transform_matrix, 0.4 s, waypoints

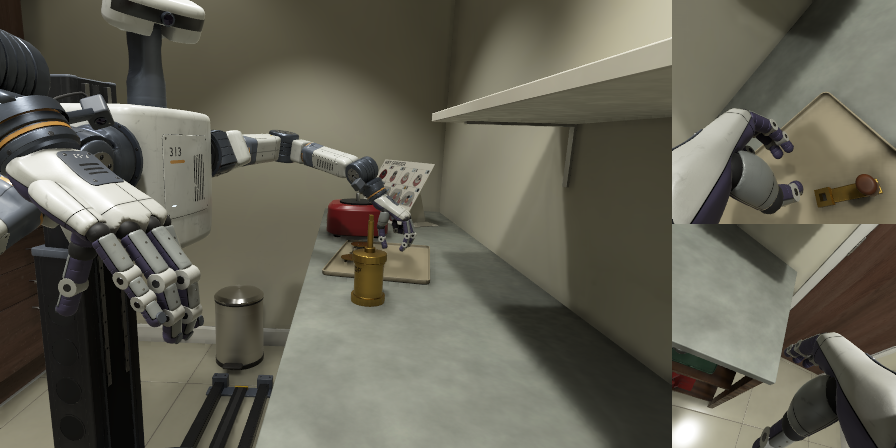R 343 -470 1000, 0 0 -100, 100 0 0, 96, tips 15 -12 123, 21 106 124, 4 106 125, -13 107 122, -28 104 102. L 523 382 871, 0 0 -100, -99 13 0, 34, tips 15 -22 125, 24 -71 125, 6 -72 125, -10 -40 66, -21 -39 60. Base. Camera 582 -774 1147, -19 96 -19, 98 20 3
right matrix: 0.000 1.000 -0.001 0.343 1.000 0.000 0.000 -0.470 0.000 -0.001 -1.000 1.000; gripper: 0.096; thumb: 0.015 -0.012 0.123; index: 0.021 0.106 0.124; middle: 0.004 0.106 0.125; ring: -0.013 0.107 0.122; little: -0.028 0.104 0.102
left matrix: -0.134 -0.991 -0.002 0.523 -0.991 0.134 0.001 0.382 -0.001 0.002 -1.000 0.871; gripper: 0.034; thumb: 0.015 -0.022 0.125; index: 0.024 -0.071 0.125; middle: 0.006 -0.072 0.125; ring: -0.010 -0.040 0.066; little: -0.021 -0.039 0.060
base: 0.000 0.000 0.000

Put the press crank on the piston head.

right matrix: 0.000 1.000 -0.001 0.344 1.000 0.000 0.000 -0.469 0.000 -0.001 -1.000 1.000
left matrix: -0.275 -0.961 -0.005 0.496 -0.961 0.275 -0.005 0.380 0.006 0.003 -1.000 0.872; index: 0.023 -0.071 0.125
base: 0.000 0.000 -0.001
